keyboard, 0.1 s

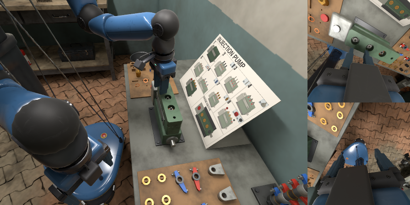R -136 409 124, 0 100 0, -56 0 -83, 94. L 37 404 444, 0 100 0, 43 0 -90, 33. Base. Camera 590, 2 74 67, 100 -3 0

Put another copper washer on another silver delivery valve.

L> a9 f1 w18 q4
